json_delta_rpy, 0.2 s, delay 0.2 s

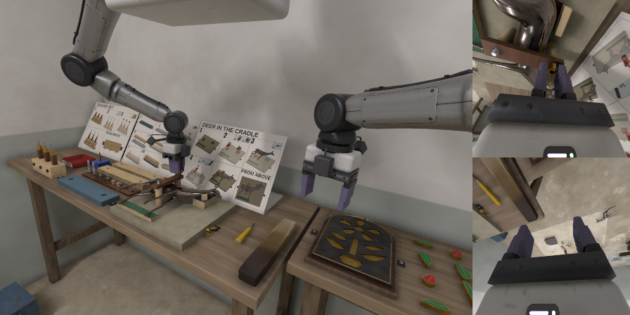R 108 -264 240, 0 0 -100, -21 -98 0, 70. L 219 273 134, 0 0 -100, 99 14 0, 16. Base. Camera -399 -341 467, 82 48 -31, 52 -85 6

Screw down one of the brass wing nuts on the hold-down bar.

{"left": {"position": {"x": 2.0, "y": 0.1, "z": 13.3}}}
